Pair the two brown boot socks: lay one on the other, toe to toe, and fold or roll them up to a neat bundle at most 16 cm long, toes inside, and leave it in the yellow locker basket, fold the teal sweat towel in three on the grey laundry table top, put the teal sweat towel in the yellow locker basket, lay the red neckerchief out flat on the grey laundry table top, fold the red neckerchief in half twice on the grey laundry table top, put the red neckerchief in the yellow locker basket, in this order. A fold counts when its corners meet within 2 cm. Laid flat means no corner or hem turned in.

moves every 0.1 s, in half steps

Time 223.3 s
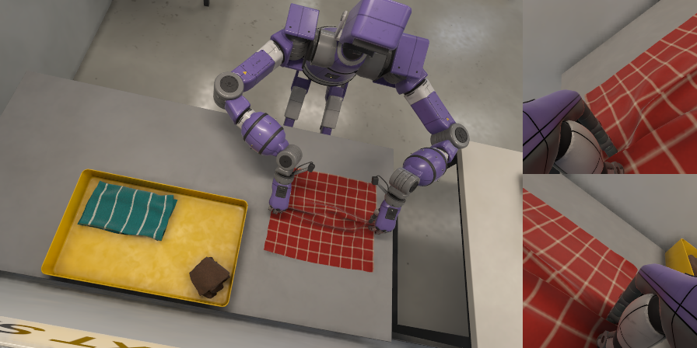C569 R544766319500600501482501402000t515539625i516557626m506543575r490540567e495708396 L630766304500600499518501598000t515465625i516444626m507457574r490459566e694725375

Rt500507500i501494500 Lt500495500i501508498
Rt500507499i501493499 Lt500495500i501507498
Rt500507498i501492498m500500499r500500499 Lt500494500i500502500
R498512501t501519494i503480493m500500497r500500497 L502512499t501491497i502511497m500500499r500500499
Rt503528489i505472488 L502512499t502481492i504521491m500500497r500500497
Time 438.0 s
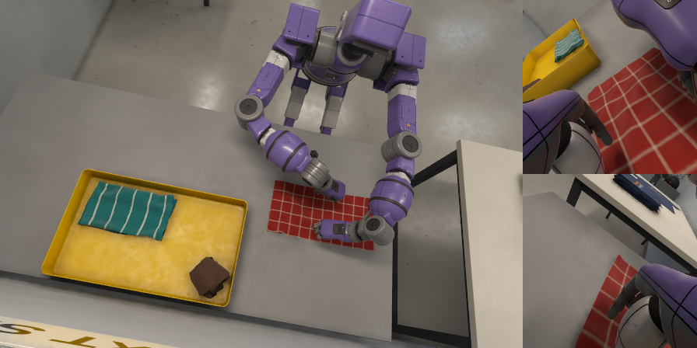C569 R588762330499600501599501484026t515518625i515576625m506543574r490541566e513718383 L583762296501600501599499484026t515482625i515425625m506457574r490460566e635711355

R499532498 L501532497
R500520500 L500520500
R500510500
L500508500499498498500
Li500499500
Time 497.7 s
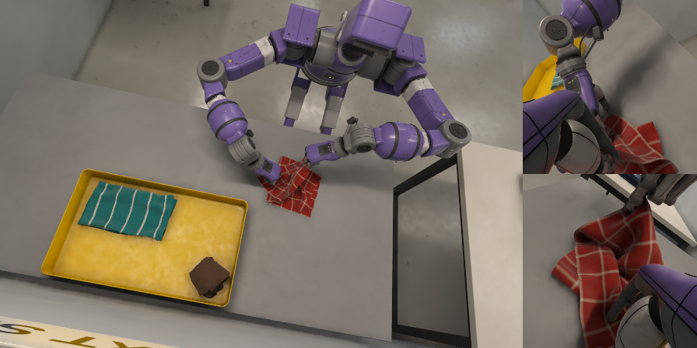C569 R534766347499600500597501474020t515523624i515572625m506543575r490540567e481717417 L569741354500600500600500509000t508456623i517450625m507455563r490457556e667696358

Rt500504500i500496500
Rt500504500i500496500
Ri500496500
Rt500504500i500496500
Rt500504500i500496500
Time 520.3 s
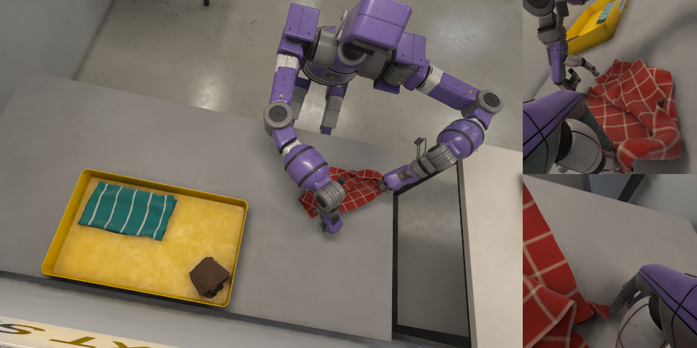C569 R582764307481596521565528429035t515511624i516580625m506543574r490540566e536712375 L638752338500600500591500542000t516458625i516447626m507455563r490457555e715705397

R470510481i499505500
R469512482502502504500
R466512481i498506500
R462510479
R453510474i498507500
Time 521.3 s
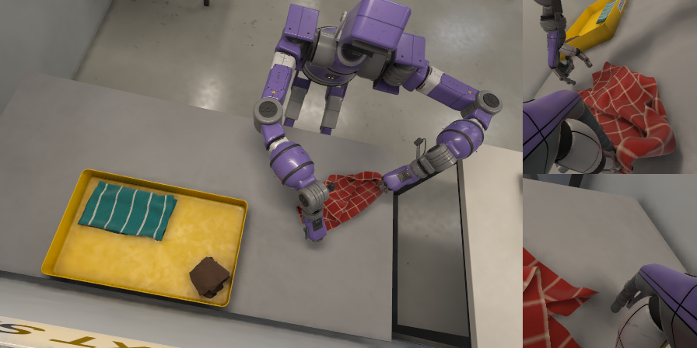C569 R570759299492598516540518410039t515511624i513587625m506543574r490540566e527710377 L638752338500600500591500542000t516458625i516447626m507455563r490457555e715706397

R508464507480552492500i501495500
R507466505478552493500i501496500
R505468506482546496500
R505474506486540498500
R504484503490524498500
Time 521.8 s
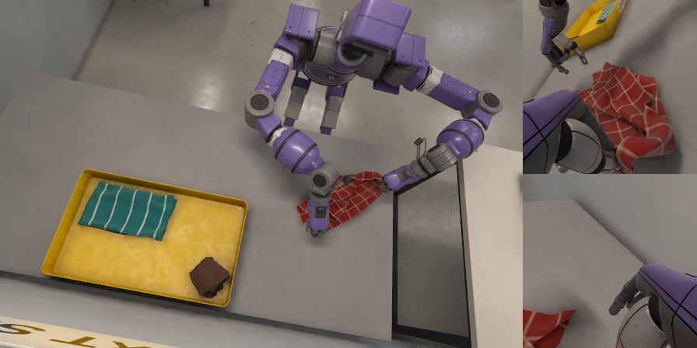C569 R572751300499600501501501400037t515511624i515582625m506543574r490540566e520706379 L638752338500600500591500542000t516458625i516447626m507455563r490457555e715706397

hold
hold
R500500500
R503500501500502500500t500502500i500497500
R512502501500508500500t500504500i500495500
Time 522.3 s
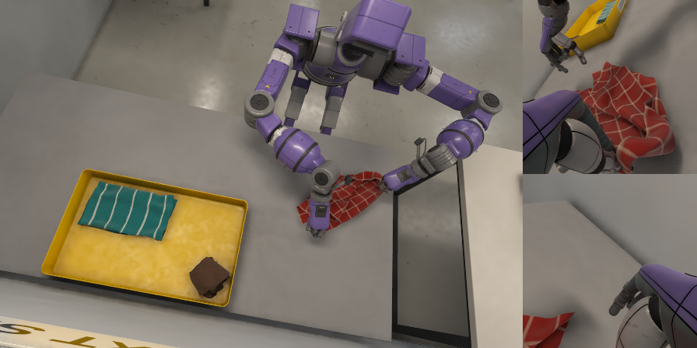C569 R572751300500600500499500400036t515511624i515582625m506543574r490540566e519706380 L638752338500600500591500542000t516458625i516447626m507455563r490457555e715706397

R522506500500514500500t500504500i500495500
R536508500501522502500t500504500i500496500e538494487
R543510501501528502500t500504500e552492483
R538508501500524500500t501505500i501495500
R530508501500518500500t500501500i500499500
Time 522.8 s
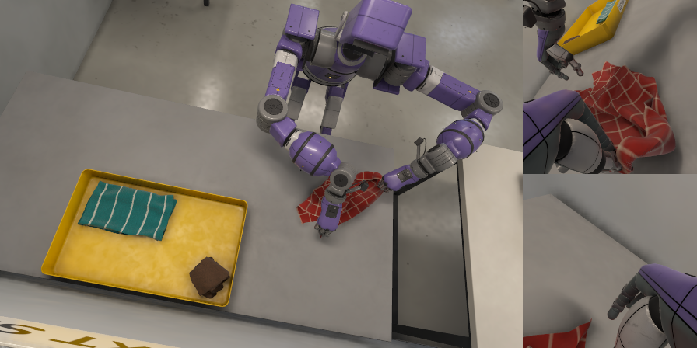C569 R581753300500600500479500402025t515519624i515574625m506543574r490540566e529705376 L638752338500600500591500542000t516458625i516447626m507455563r490457555e715706397

R516504501500510500500t500504500i500495500 L500500500
Rt500499500i500501500
hold
hold
R506520499502502499500
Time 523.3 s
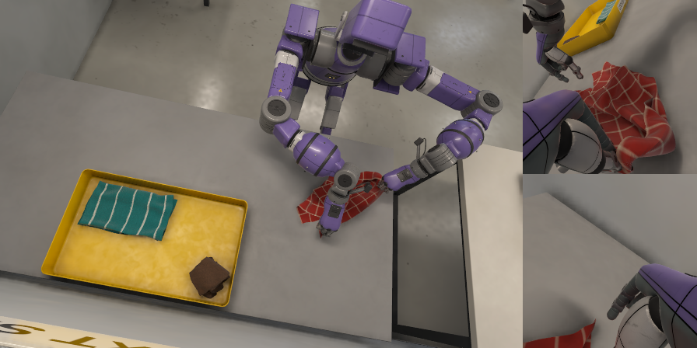C569 R583753300500600500476500403026t515518624i515575625m506543574r490540566e532706375 L638752338500600500591500542000t516458625i516447626m507455563r490457555e715706397

R511540499502504499500i500501500
R513554500502504499500
R511556499500504500500
R504544500
R503528501
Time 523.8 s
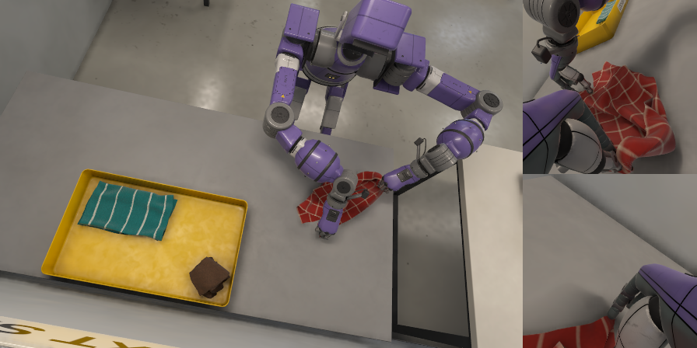C569 R585765300500600501473501404026t515518624i515575625m506543574r490540566e536712375 L639752338500600500591500542000t516458625i516446626m507455563r490457555e715706397

R500512500
Rt500501500
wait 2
R498510501500500500500
R498508501502502499500
Rt501502500
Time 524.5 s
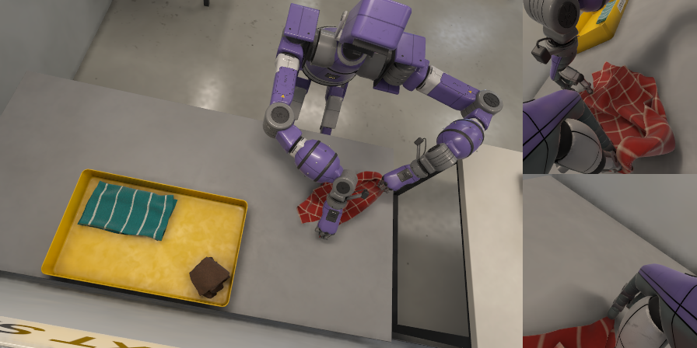C569 R585766300501600502472502404027t514518624i515576625m506543574r490540566e536713375 L638752338500600500591500542000t516458625i516446626m507455563r490457555e715706397

R500510500t501502501
hold
hold
Ri500499500
Rt502501500
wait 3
Rt502502500i499499501
hold
hold
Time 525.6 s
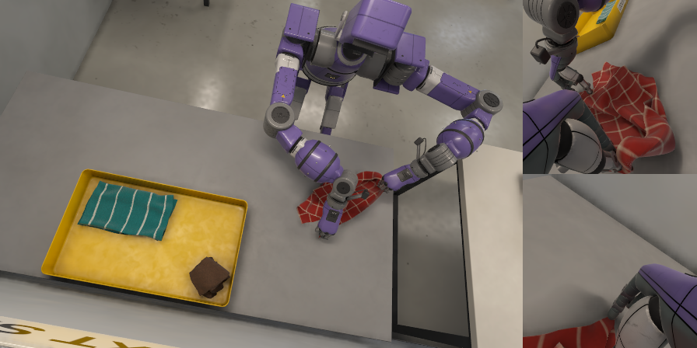C569 R585766300501600502472502404026t515518625i514575626m506543574r490540566e536713375 L639752338500600500591500542000t516458625i516446626m507455563r490457555e715706397

R498510501503500501500
hold
Rt502501499i501500499
hold
Rt500505500i501493500
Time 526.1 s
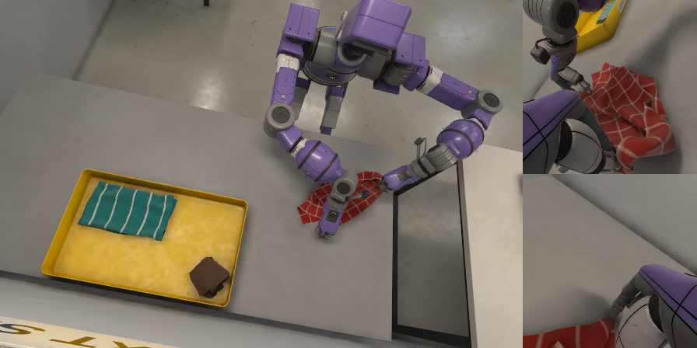C569 R585766300500600502472502404025t516519624i515575625m506543574r490540566e536713375 L638752338500600500591500542000t516458625i516446626m507455563r490457555e715706397

Rt499504500i500496500
Rt499504500i500495500
Rt499504500i500494500
R498510501i500495500
Rt499504500i500495500
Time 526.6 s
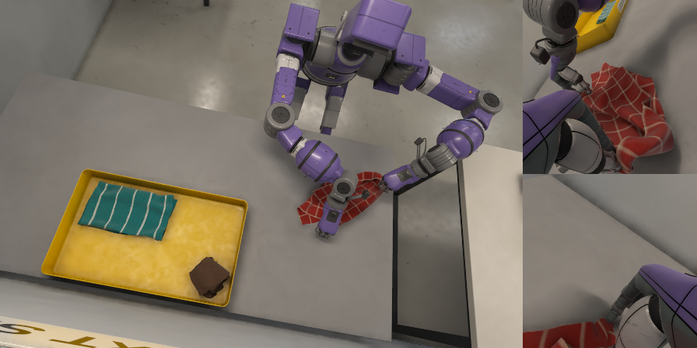C569 R585766300501600502472502404019t515523624i515569626m506543574r490540566e536713375 L639752338500600500591500542000t516458625i516446626m507455563r490457555e715706397

Rt500505500i500494500
Rt500505500i500494500
Rt500505500i501494500
Rt500506500i501493500
Rt500507500i501493500
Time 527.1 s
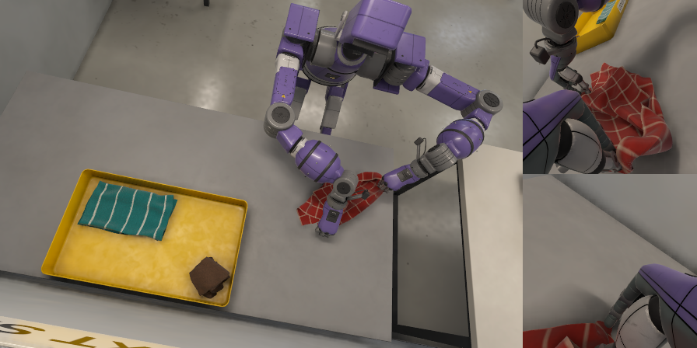C569 R585765300501600502472503404012t515526625i515562626m506543574r490540566e536713375 L638752338500600500591500542000t516458625i516446626m507455563r490457555e715706397

Rt500507499i501493499
Rt501503499i501493499
R497510499i501494499
R497508499t500502500i500495500
Rt500502500i500495500
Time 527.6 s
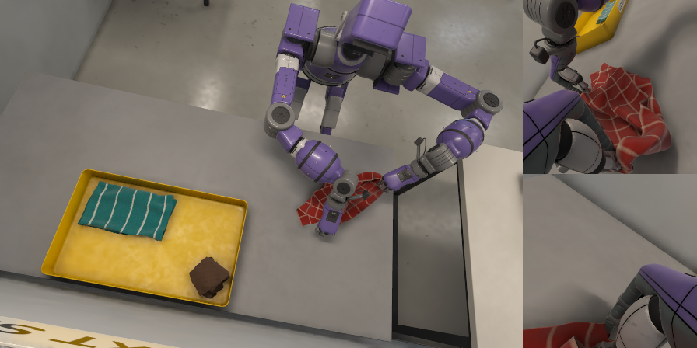C569 R585766300501600503472503404006t515528625i516554626m506543574r490540566e536713375 L638752338500600500591500542000t516458625i516446626m507455563r490457555e715706397

Ri500495499
R498510501t500504499i500497499
Rt501514497i502491497m500500499r500501499
Rt502523493i503483492m500500497r500500497
Rt503528491i504478489
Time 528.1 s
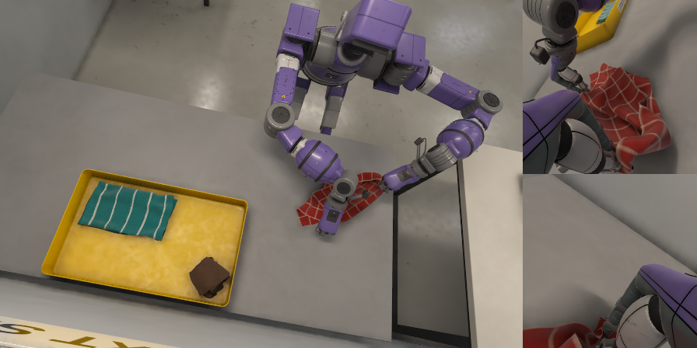C569 R586766301501600503472503404000t515532624i518546624m506544573r490540565e536713375 L638752338500600500591500542000t516458625i516446626m507455563r490457555e715706397

Rm500500497r500500497
Ri504478488m500500497r500500497
Rt502527490m500500497
Rm500500497r500500497
Rm500500497
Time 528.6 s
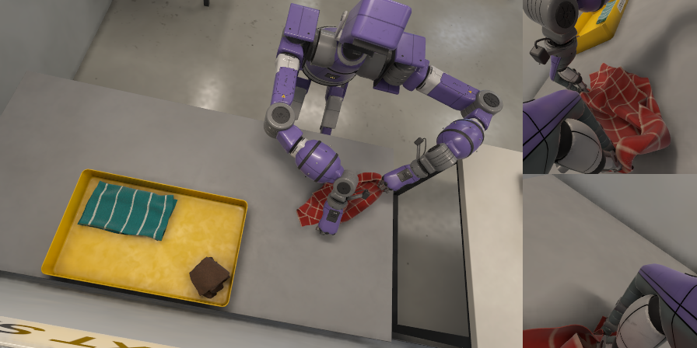C569 R586766301501600503473503404000t515533624i517546624m506544568r490540560e536713375 L638752338500600500591500542000t516458625i516446626m507455563r490457555e715706397

Rm500500497r500501497
Rm500500497
Rr500501498
Rm500501498r500501499
Rr500501499
Rm500501499r500502499
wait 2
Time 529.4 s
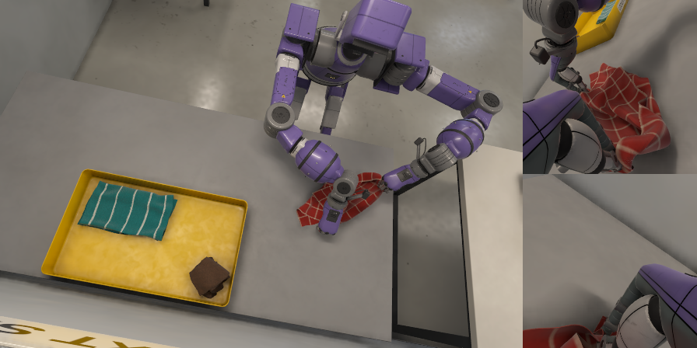C569 R586766301501600503473503404000t515534624i517546624m506545563r490543556e536713375 L638752338500600500591500542000t516458625i516446626m507455563r490457555e715706397

hold
R492488502498498501500 L496488497500498500500
R488460508496494502500 L492472493500496500500
R480424514494488501500 L484454486498492501500
R472400521494484501500 L478438478497490504500e487480475
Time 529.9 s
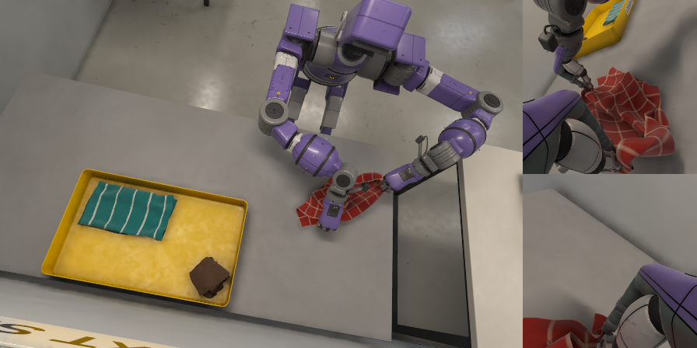C569 R583755303500600500478500402000t515534624i517547624m506545563r490543556e531709376 L636745336499600500589501546000t516458625i516446626m507455563r490457555e714705395

R458392523492482502500 L469428462496488506500
R445394524487482502500e423448530 L462424447494486510500
R434400524486482503500e417450540 L455422438493486513500
R429406525486482503500 L453422434491486513500
R426404522485484501500 L450418429489486514500
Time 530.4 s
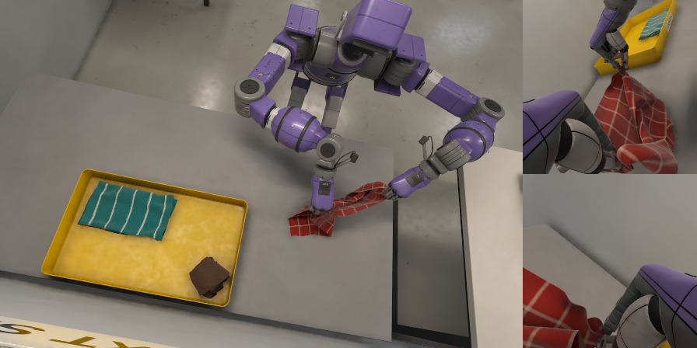C569 R569730308499599488493488401000t515534624i517547624m506545563r490543556e511697384 L626726322491599494583511555000t516458625i516447626m507455563r490457555e706699384

R431410515484486499500 L455422429489486514500
R441410499482486500500 L460420426488484515500
R451410482479488499500e471474531 L467418421486482516500
R463416463478494500500 L475422419482482518500e460474469
R471418447475496499500 L480420416480482519500e463472476
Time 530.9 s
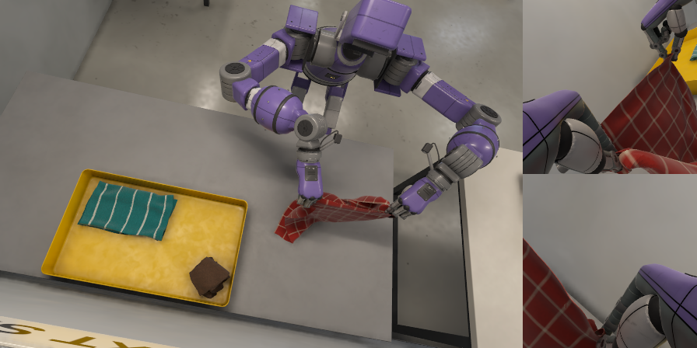C569 R553704304501595469504469405000t514534624i517546624m506545563r490543556e501690393 L615702299477595479570531565000t516458626i516447626m507455563r490457555e694693373

R480420438475496499500 L484420416480480519500
R479420437474496497500 L486422415480480517500
R479422432472498498500 L486422411478480518500
R479428428470500499500 L485428409477478516500
R480442420470502497500 L485442404475478517500
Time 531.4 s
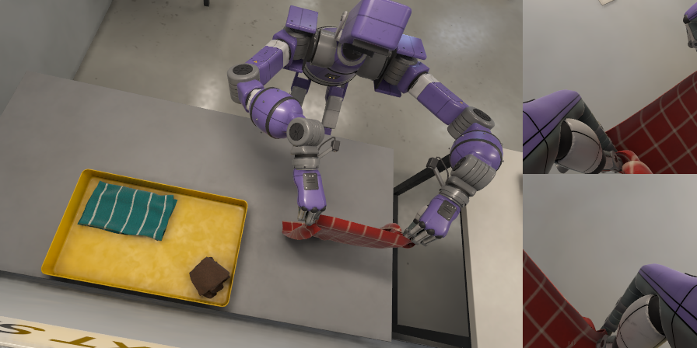C569 R549685287503586449506449414000t514534624i517546624m506545563r490543556e507687389 L610684278469586461553550568000t516458626i516447626m507455563r490457555e681687365

R479456410467504497500e540500473 L483456396471476519500e437492473
R477480397463506498500e551510468 L484480389469474518500e434504471
R478496395464510500500 L485496391468474516500e431514474
R482508411470510499500 L489506407471480514500
R486510437478508500500t504527490 L495506433478484509500
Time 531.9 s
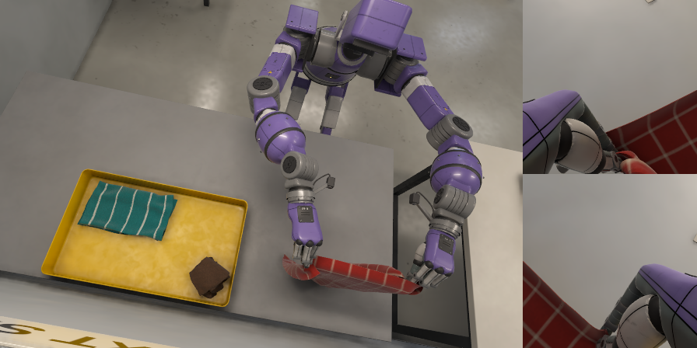C569 R544678261502568427501427432000t514533625i518546624m506545563r490543556e521689381 L605677251466568435531573561000t516459626i517447626m507455563r490457555e662688358

R492508466 L501504466
L504502487
R497502499498502501500 L509500495498498501500
hold
L505502497
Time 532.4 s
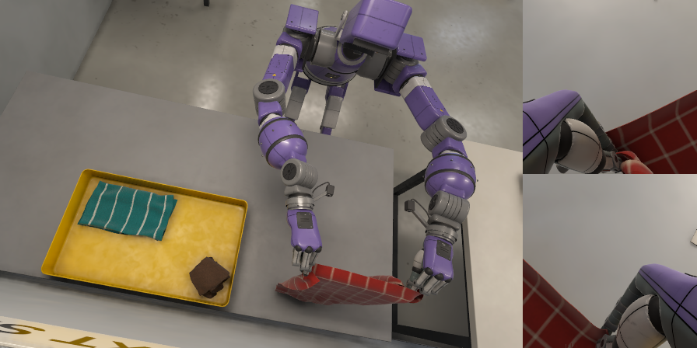C569 R543678257500564423500423436000t514534625i518546624m506545563r490543556e526690379 L604678246467564431527576558000t516459626i517447626m507455563r490457555e658689357

hold
R496502500500500500500
hold
hold
R497504499
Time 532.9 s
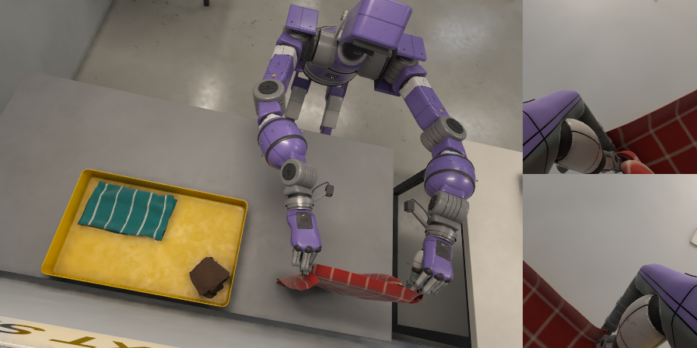C569 R543678257500564423500423436000t514534625i518546624m506545563r490543556e526690379 L604678246468564431527577558000t516459626i517447626m507455563r490457555e657689357

hold
hold
hold
hold
hold
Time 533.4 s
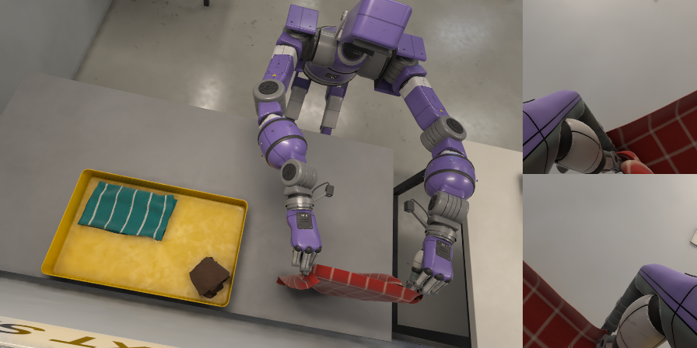C569 R543678257500564423500423436000t514534625i518546624m506545563r490543556e526690379 L604678246468564431527577558000t516459626i517447626m507455563r490457555e657689357

hold
hold
hold
hold
hold
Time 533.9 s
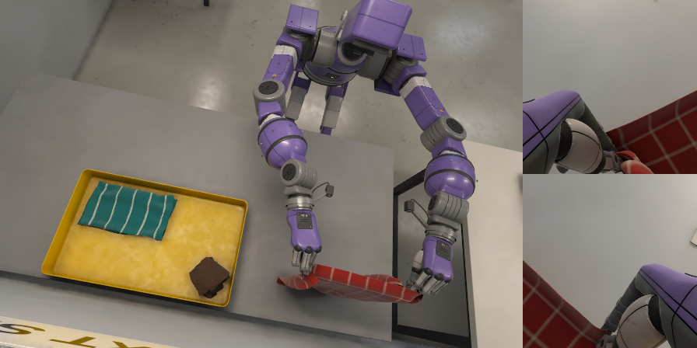C569 R543678257500564423500423436000t514534625i518546624m506545563r490543556e526690379 L604678246468564431527577558000t516459626i517447626m507455563r490457555e657689357

hold
hold
hold
hold
hold
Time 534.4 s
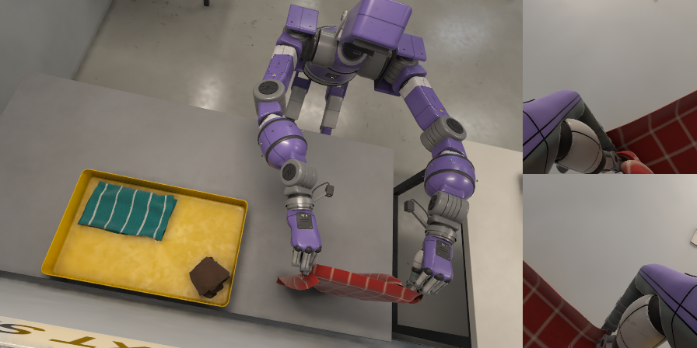C569 R543678257500564423500423436000t514534625i518546624m506545563r490543556e526690379 L604678246468564431527577558000t516459626i517447626m507455563r490457555e657689357

hold
hold
hold
hold
hold
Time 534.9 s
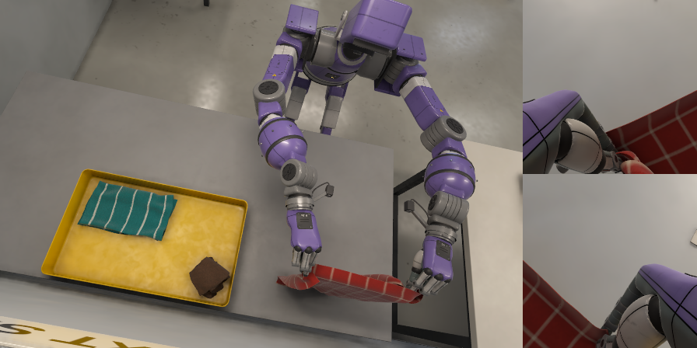C569 R543678257500564423500423436000t514534625i518546624m506545563r490543556e526690379 L604678246468564431527577558000t516459626i517447626m507455563r490457555e657689357

hold
hold
hold
hold
hold
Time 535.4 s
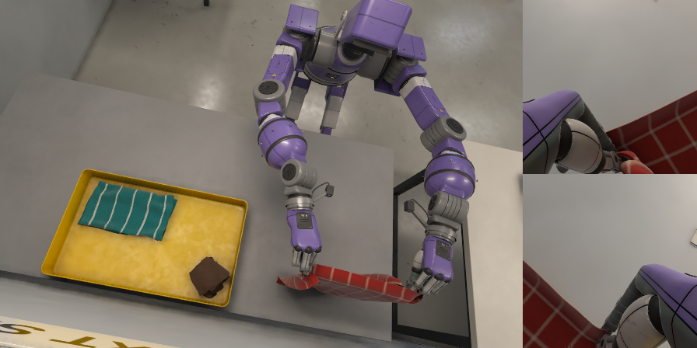C569 R543678257500564423500423436000t514534625i518546624m506545563r490543556e526690379 L604678246468564431527577558000t516459626i517447626m507455563r490457555e657689357

hold
hold
hold
hold
hold
hold
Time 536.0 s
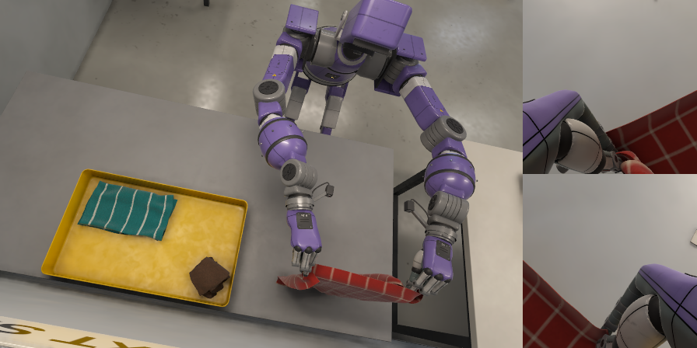C569 R543678257500564423500423436000t514534625i518546624m506545563r490543556e526690379 L604678246468564431527577558000t516459626i517447626m507455563r490457555e657689357

hold
hold
R503492519504502500500 L509490518502500499500
R507480541509506500500 L512480541507502496500
R515468573515506499500 L519470573512504494500
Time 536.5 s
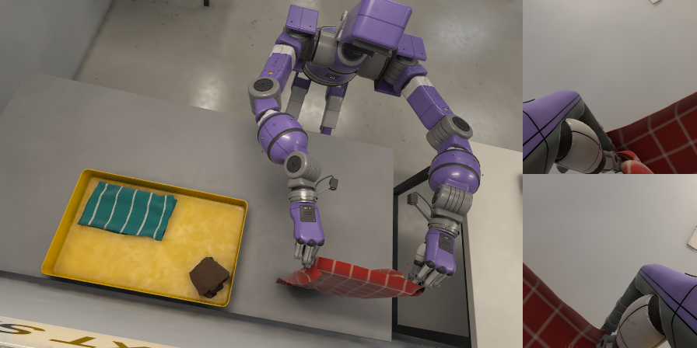C569 R544676263498567425498425433000t514534625i518546624m506545563r490543556e522689380 L605675252468567433529574560000t516459626i517447626m507455563r490457555e662688358

R519466596521506498500 L520472597518506491500e582470534
R522474610527504500500t504527489e447470536 L522476610521508489500
R521486613529500499500e450468539 L522488614525508487500
R520492615529496499500e455466539 L521494617524510486500
R520498615531496500500 L520498615526510485500
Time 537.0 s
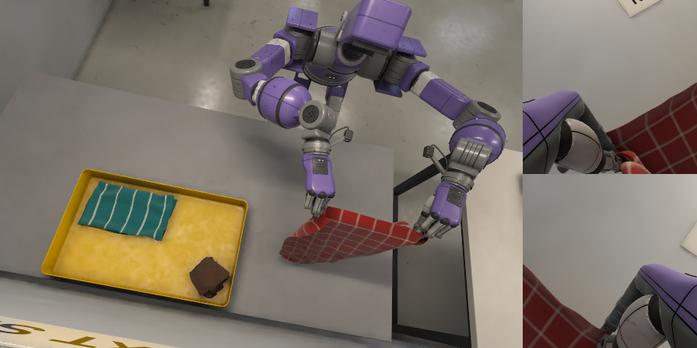C569 R550671292498581442498442419000t514534625i517546624m506545563r490543556e508682390 L610671282471581449540558570000t516458626i516447626m507455563r490457555e681681367

R521498617531496500500 L521500617528510484500
R519498613531496500500 L520500615526512485500
R520500615531496500500e481470530 L521502617525512483500
R522502614531496500500e485470528 L520504615527510482500e523496520
R520506615532496502500e490472525 L518506616527510482500e516504510
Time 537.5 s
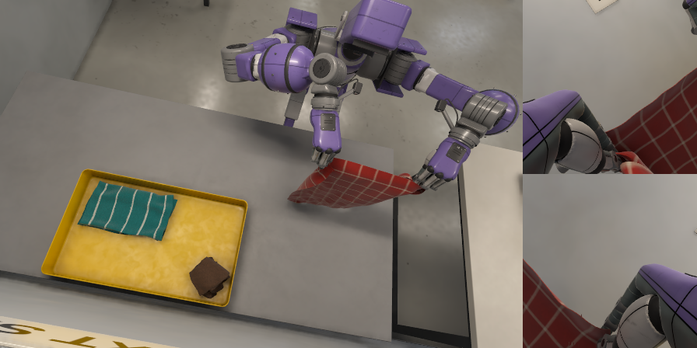C569 R555671323500593465501465407000t514535624i517547624m506545563r490543556e502676398 L615671313480593471553536577000t516458626i516447626m507455563r490457555e691678375

R520508615534498501500e493476522 L518510614527510482500e512500510
R520508611532498502500t504526490e496476518 L518510612526508480500e506498508
R518508607531496500500e497478517 L518508610524508481500
R514508589527498500500 L515508591520508483500
R509506563519500502500i505476487 L512506563516506487500
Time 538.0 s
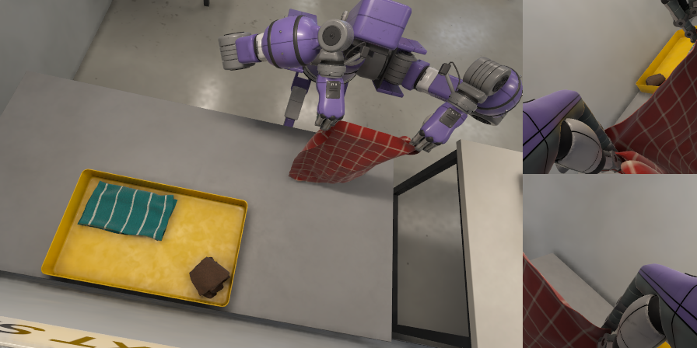C569 R560673350501599488503488401000t514536624i517548624m506545563r490543556e500670403 L620673340493599490562513577000t516458625i516447626m507455563r490457555e693677377

R507504532512500501500 L507506532
R503502510
L501502502
hold
hold
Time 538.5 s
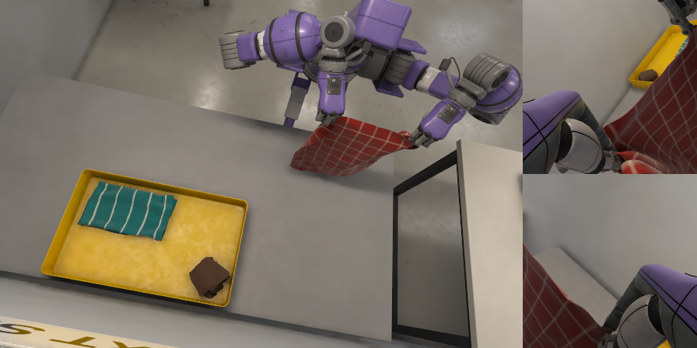C569 R560673353501600491503491400000t513536624i517548624m506545563r490543556e500669403 L620673343494600492563510577000t515458625i516447626m507455563r490457555e694677378

hold
hold
hold
hold
hold
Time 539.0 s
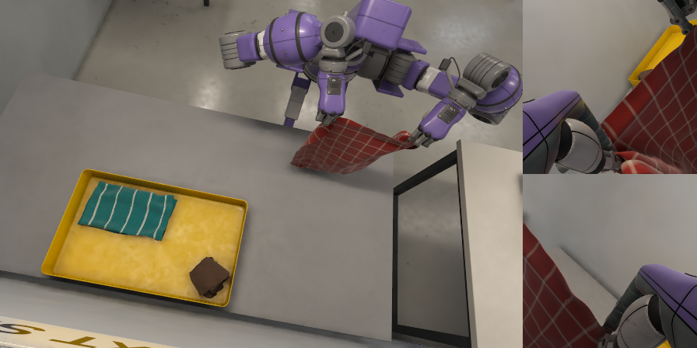C569 R560673353501600491503491400000t513536624i517548624m506545563r490543556e500669403 L620673343494600492563510577000t515458625i516447626m507455563r490457555e694677378

hold
hold
hold
hold
hold
hold
